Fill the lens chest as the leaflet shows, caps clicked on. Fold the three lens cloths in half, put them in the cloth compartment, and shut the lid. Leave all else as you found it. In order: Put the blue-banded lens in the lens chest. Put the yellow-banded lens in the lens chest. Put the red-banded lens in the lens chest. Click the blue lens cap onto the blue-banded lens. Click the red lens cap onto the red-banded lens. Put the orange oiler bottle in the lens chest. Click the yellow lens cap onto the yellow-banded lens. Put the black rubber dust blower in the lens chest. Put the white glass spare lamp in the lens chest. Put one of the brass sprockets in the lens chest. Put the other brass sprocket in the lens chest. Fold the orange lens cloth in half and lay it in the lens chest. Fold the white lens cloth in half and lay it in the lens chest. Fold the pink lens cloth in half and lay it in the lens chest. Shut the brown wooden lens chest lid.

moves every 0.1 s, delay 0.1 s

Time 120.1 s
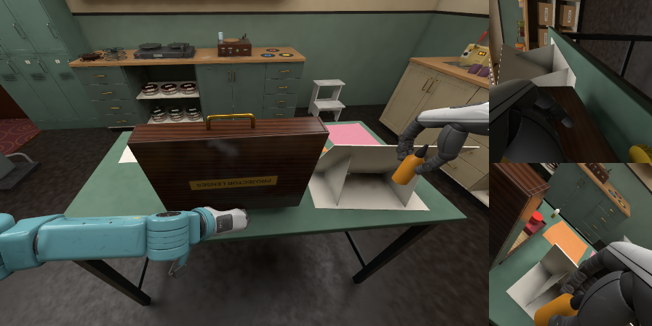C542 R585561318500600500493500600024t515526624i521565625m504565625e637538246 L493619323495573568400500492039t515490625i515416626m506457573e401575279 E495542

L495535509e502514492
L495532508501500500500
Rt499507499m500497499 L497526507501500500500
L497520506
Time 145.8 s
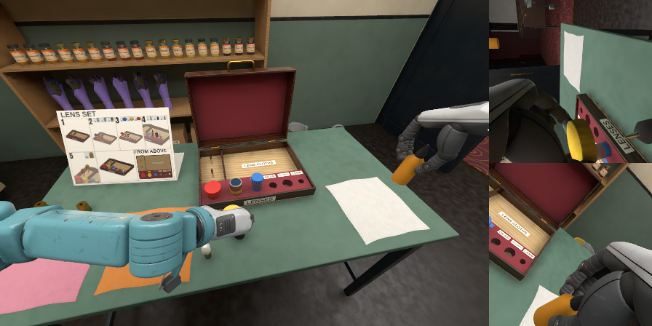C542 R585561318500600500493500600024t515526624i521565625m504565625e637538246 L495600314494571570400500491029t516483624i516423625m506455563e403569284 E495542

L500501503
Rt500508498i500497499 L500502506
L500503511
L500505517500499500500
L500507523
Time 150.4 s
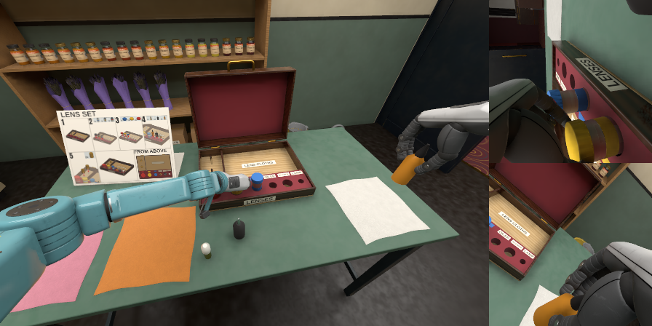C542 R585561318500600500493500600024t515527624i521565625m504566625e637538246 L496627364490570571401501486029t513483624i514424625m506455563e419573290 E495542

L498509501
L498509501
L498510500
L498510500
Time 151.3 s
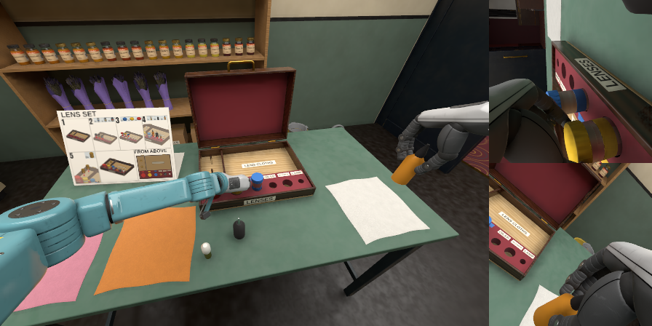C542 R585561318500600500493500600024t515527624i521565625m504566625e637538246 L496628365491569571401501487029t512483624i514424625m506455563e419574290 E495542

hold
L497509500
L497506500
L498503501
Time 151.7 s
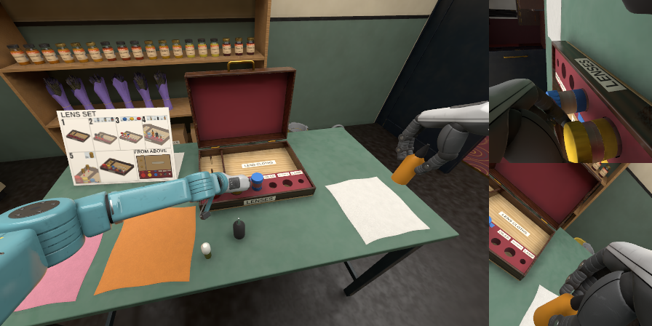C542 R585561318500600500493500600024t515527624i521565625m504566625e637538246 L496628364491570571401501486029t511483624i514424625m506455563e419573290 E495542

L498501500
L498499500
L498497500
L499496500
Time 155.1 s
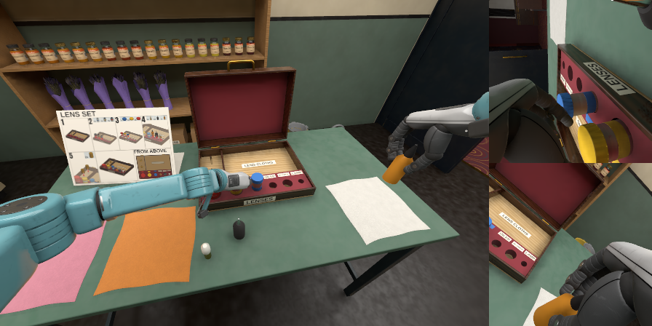C542 R581564321500600500493500600024t515527624i521565625m504566625e636538251 L495620360490570570401500486039t515490624i515417625m506456574e415570289 E495542

R482515518 L495476483498496498500
R480517519 L490480485497492496500
R480518519500499500500 L485486487495488494500
R480517520 L482491489495486493500
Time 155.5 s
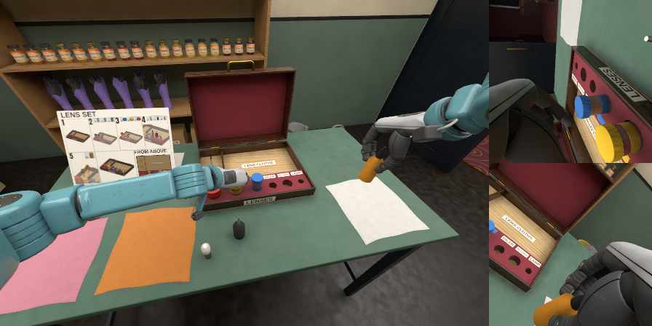C542 R574571328500600499492501600024t515527624i521565625m504566625e633539259 L492612354487573567402503478039t515490624i515417625m506456574e410568288 E495542

R480517520501499500500 L480494490495485493500
R479517520 L479495490494485493500
R479517519 L480494490494485493500
R480517519500499500500 L480494490494486493500
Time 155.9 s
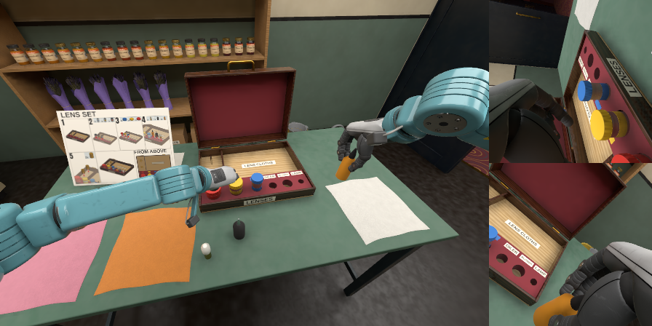C542 R566578337500600500490500600024t515527624i521565625m504566625e629542270 L484610349482580558410510457039t515490624i515417625m506456574e405571284 E495542

R480517519 L479495490495486493500
R480517519 L479495490495485493500
R480517519501499500500 L479495490494485494500
R480517520 L479495490494485494500
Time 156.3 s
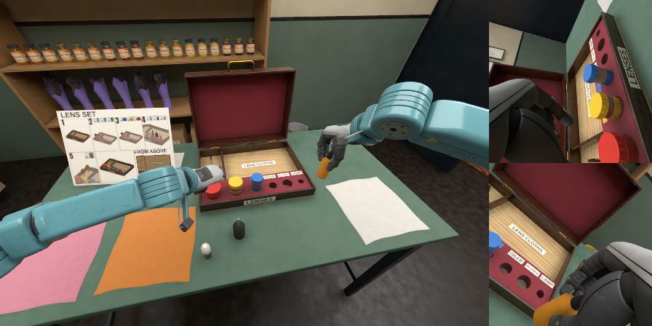C542 R557585345500600499489501599024t515527624i521565625m504566625e622545280 L475607345479586547423515438039t515490624i515417625m506456574e400572279 E495542

R480517520 L479495490494485493500
R480518519 L478495490494485493500e488497491
R480517519500499500500 L479494490495486493500e488495492
R480517519 L479494490495486493500
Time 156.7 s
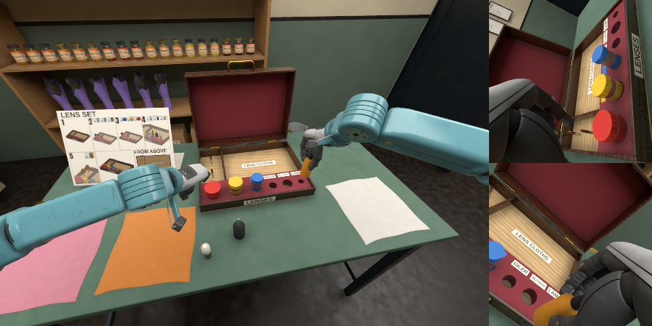C542 R549593353500600500489500599024t515527624i521565625m504566625e615549288 L466605340479592535440516422039t515490624i515417625m506456574e395572275 E495542

R480517519 L478495490494485493500
R480517520501499500500 L478495490494485493500
R479517520 L479495490494485493500
R480518519t501509498i500496499m500496499 L479495490494485494500
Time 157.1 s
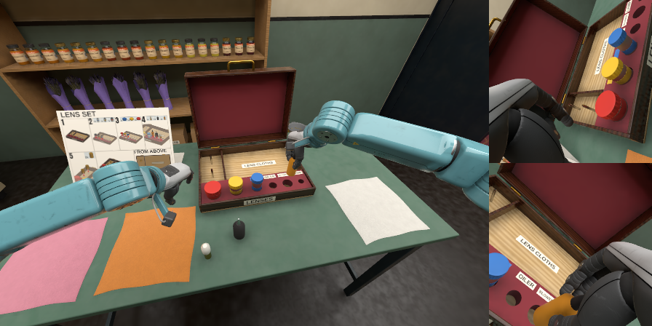C542 R541600362500600500487500599024t515527624i521565625m504566625e606553295 L457603335483596523459514410039t515490624i515417625m506456574e390571271 E495542

R482519517t501510498i500495499 L478495491494486494500
R484520516500499500500t501511498 L478495490495486493500
R486522513t501511497i499494499m500494498 L478495490495485493500
R490524509 L478495490494485493500
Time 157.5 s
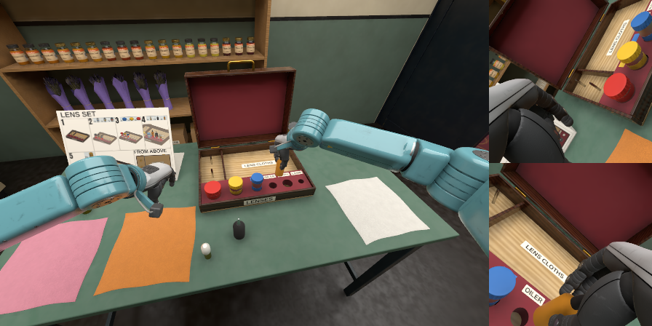C542 R533608369500600499486501599023t515527624i522565625m504566626e596557300 L448601331489599512481510402039t515490624i515417625m506456574e385569266 E495542

R494526506t500509498i499495499m500495498 L480495491494487494500
R497525503t500507499i500496499 L481496491495488494500
R499522501 L484497493496490495500
R500517500t500508498 L488497494497492496500
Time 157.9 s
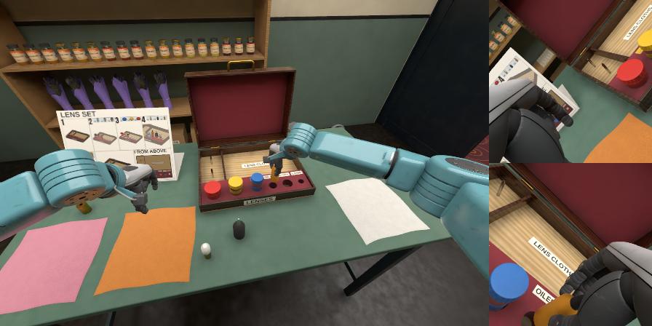C542 R531620371500600499486501599024t515526624i521565625m504565625e591562301 L439599326498600502502502400039t515490624i515417625m506456574e380566261 E495542

R500512500 L492498496498494498500
R500507500501500500500 L495499498499496499500
R500503500
R500501500
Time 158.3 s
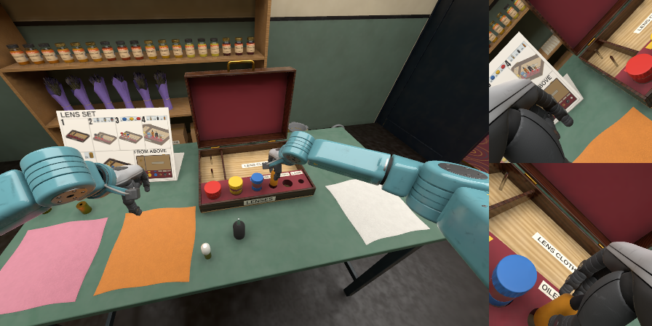C542 R531623371500600500486500599023t515527624i521565625m504565625e590564300 L436599325500600500508500400039t515490624i515417625m506456574e379566259 E495542

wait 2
R500500500
R499502500
R499504499
R500505499
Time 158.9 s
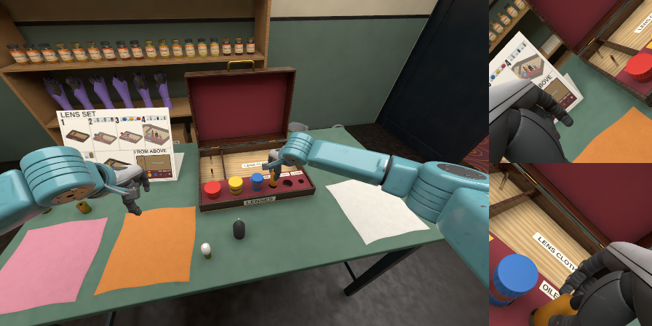C542 R531624371500600500486500599023t515527624i521565625m504565625e590564300 L436599325500600500508500400039t515490624i515417625m506456574e379566259 E495542

R500504500
R500504500
R499504500
R500505500
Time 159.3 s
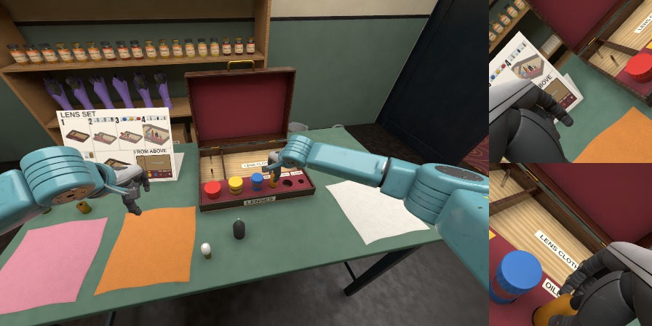C542 R531626371500600500486500599023t515527624i521565625m504565625e590565300 L436599325500600500508500400039t515490624i515417625m506456574e379566259 E495542

R500506500
R500506500
R500506500
R500506500
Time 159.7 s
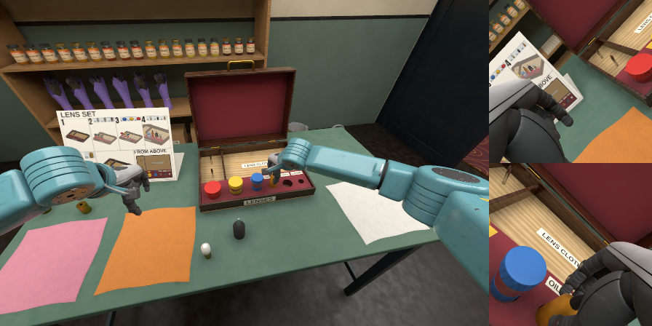C542 R531628371500600500486500599023t515527624i521565625m504565625e589566300 L436599325500600500508500400039t515490624i515417625m506456574e379566259 E495542

R500506500
R500506500
R500506500
R500505500
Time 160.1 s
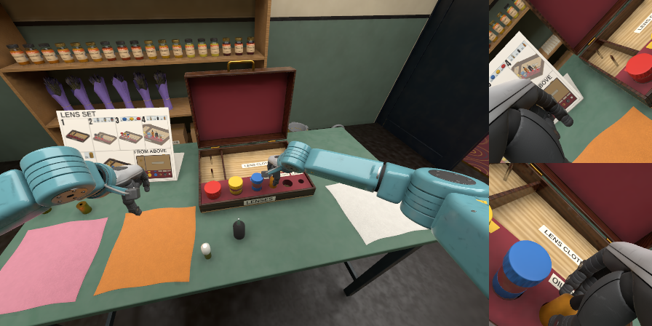C542 R531631371500600500486500599023t515527624i521565625m504565625e589568300 L436599325500600500508500400039t515490624i515417625m506456574e379566259 E495542

R500505500
R500506500
R500506500
R500505500
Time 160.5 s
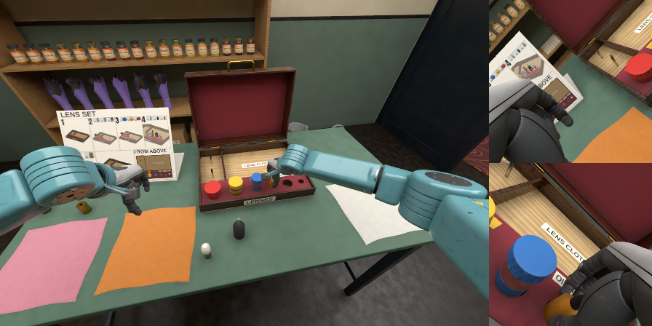C542 R531633371500600500486500599023t515527624i521565625m504565625e588568300 L436599325500600500508500400039t515490624i515417625m506456574e379566259 E495542

R500504500
R500505499
R500500500t500510498i500495499m501496499
hold
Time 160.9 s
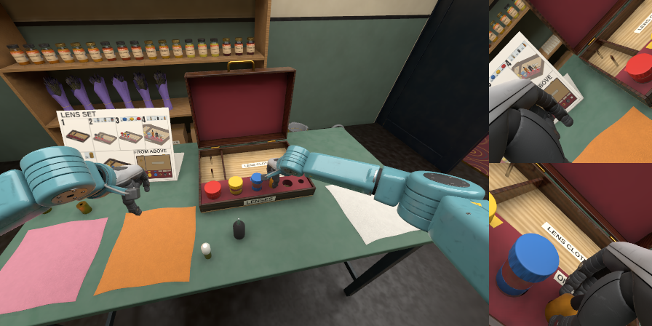C542 R530634371500600501486499599023t515527624i521565625m504565625e588569300 L436599325500600500508500400039t515490624i515417625m506456574e379566259 E495542

Rt500511498
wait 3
Rt500507498i499496499m500497499
Rt500502500i500499500m500499500
Rt500499500i500501500m500501500
Rt500499500i500502500m500502500
Rt500498500i500502500m500502500
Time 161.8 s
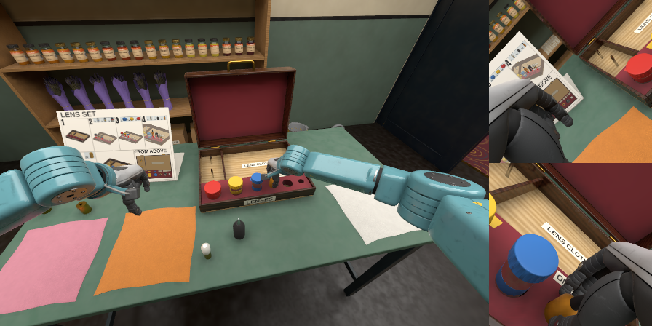C542 R530633371500600500486500599026t515525625i522566625m504567626e588569300 L436599325500600500508500400039t515490624i515417625m506456574e379566259 E495542

Rt500498500i500503500m500503500
Rt500494500i500507500m500506500
Rt500494500i500508500m500507500
hold
hold
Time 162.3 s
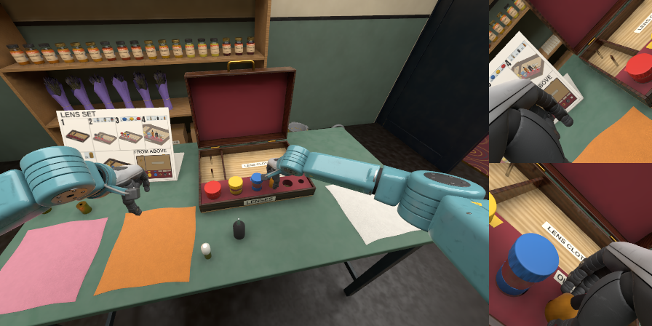C542 R530634371500600500486500599039t515520625i522574625m504574626e588569300 L436599325500600500508500400039t515490624i515417625m506456574e379566259 E495542

hold
R500500499
hold
hold
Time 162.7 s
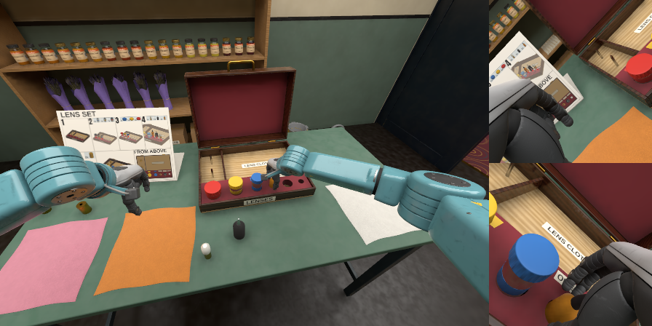C542 R530634371500600500486500599042t515518625i522575625m504575626e588569300 L436599325500600500508500400039t515490624i515417625m506456574e379566259 E495542

Rt501501500i499499500m500499500
R500497500t501495500i499505500m500505500
R500493501t500494500i500506500m500506500
R500486501
R500480500t500497500
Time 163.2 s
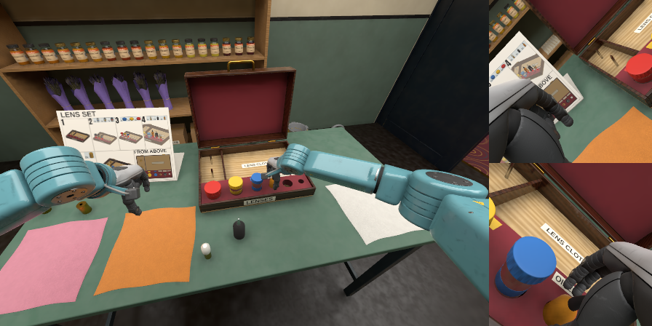C542 R530632371500600500486500599051t515514625i521580626m504580626e588568300 L436599325500600500508500400039t515490624i515417625m506456574e379566259 E495542

R500473500i500501500
R499468500499500500500
R497466497
R494470491500501501500
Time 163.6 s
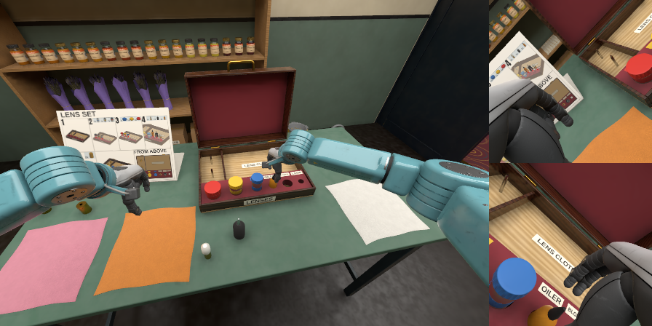C542 R530618371500600500486500599054t515512625i521581625m504581626e591562301 L436599325500600500508500400039t515490624i515417625m506456574e379566259 E495542

R487480482500504501500
R482489474500507500500
R477495468499508499500
R475499465499508500500
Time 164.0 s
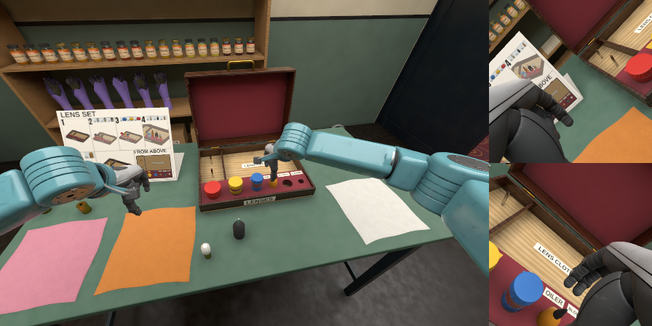C542 R524612363500600500493500600054t515512625i521581625m504581626e591560301 L436599325500600500508500400039t515490624i515417625m506456574e379566259 E495542

R475501464500508500500
R475501464500508500500
R475499465499508500500
R475500465499508500500
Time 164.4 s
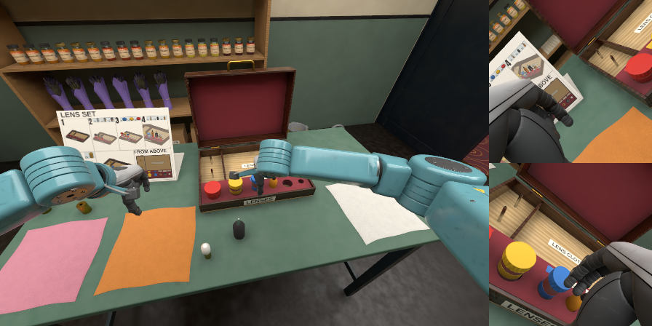C542 R514612348499600500505500600054t515512625i521581625m504581626e585562303 L436599325500600500508500400039t515490624i515417625m506456574e379566259 E495542

R475500465500508500500e473501506
R476501465500508500500e471492508
R478504468499508500500e470487508
R481510473499508499500e471488507
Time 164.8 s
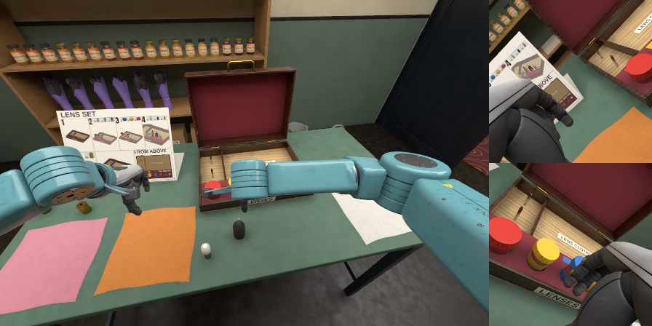C542 R502613331499600500518500598054t515512625i521581625m504581626e571561306 L436599325500600500508500400039t515490624i515417625m506456574e379566259 E495542

R487520482e477492504
R492530490e486501501
R497535495e493509498
R499535498e496515496
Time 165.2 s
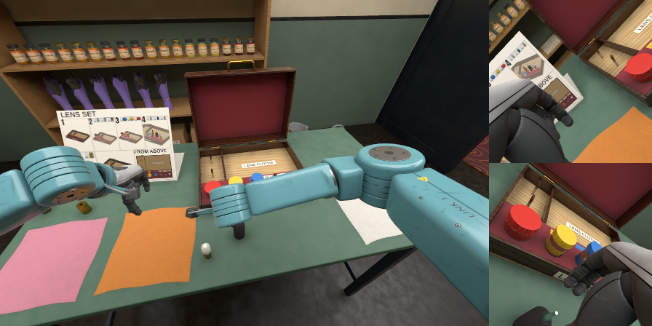C542 R498622326500600500522500598054t515512625i521581625m504581626e565560307 L437599325500600500508500400039t515490624i515417625m506456574e379566259 E495542

R500530500e498516495
R500524500
R500516500
R500509500
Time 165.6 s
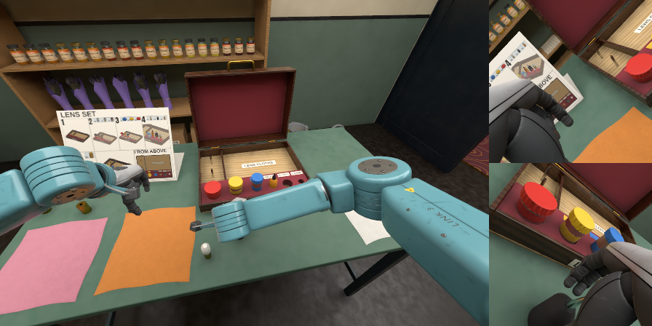C542 R498634326500600499522500598054t515512625i521581625m504581626e563566306 L436599325500600500508500400039t515490624i515417625m506456574e379566259 E495542

R500504500
hold
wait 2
Rt500506500i500494500m500494500
Rt500511500i500489500m500488500
